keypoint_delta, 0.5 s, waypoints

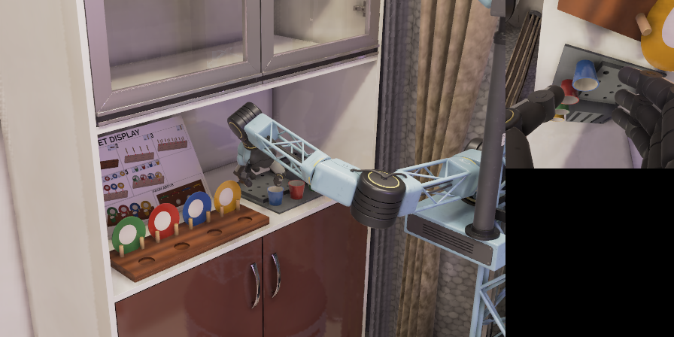R 26 838 1996, 18 84 51, -90 -7 44, 63, tips 0 -44 176, 30 42 178, 0 42 178, -30 42 178. Camera 970, 0 37 93, 100 1 0

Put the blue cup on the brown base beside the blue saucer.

R546525591489519466471530447t500500500i500500500m500500500r500500500
